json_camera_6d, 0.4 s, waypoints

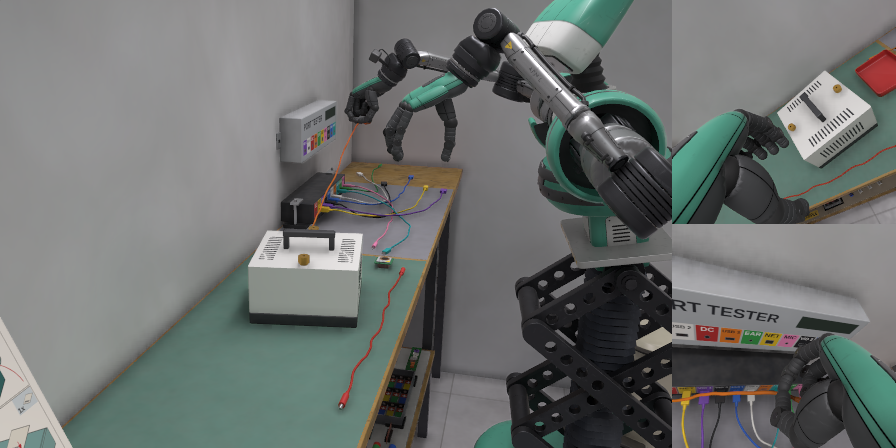R 59 -260 1816, -17 98 13, -74 -21 64, 0, tips 18 39 107, 20 52 109, 6 45 63, -10 43 56, -22 42 51. L 142 -118 1137, -1 95 30, 98 6 -17, 61, tips 15 -9 125, 21 -85 126, 4 -85 125, -12 -86 122, -27 -87 110. Base. Camera 538, 1 -95 -30
{"right": {"position": [0.059, -0.260, 1.816], "rotation": [-0.652, -0.012, -0.758, -0.740, -0.210, 0.639], "gripper": 0.000, "thumb": [0.018, 0.039, 0.107], "index": [0.020, 0.052, 0.109], "middle": [0.006, 0.045, 0.063], "ring": [-0.010, 0.043, 0.056], "little": [-0.022, 0.042, 0.051]}, "left": {"position": [0.142, -0.118, 1.137], "rotation": [0.182, -0.296, 0.938, 0.983, 0.063, -0.171], "gripper": 0.061, "thumb": [0.015, -0.009, 0.125], "index": [0.021, -0.085, 0.126], "middle": [0.004, -0.085, 0.125], "ring": [-0.012, -0.086, 0.122], "little": [-0.027, -0.087, 0.110]}, "base": [0.000, 0.000, 0.000]}

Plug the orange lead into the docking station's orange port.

{"right": {"position": [0.060, -0.260, 1.815], "rotation": [-0.652, -0.012, -0.758, -0.740, -0.210, 0.639], "gripper": 0.000, "thumb": [0.018, 0.047, 0.102], "index": [0.021, 0.043, 0.103], "middle": [0.006, 0.045, 0.063], "ring": [-0.010, 0.044, 0.055], "little": [-0.021, 0.041, 0.052]}, "left": {"position": [0.143, -0.118, 1.137], "rotation": [0.182, -0.296, 0.938, 0.983, 0.064, -0.171], "gripper": 0.061, "thumb": [0.015, -0.009, 0.125], "index": [0.021, -0.084, 0.126], "middle": [0.004, -0.084, 0.125], "ring": [-0.012, -0.086, 0.122], "little": [-0.027, -0.087, 0.109]}, "base": [-0.004, -0.007, 0.000]}
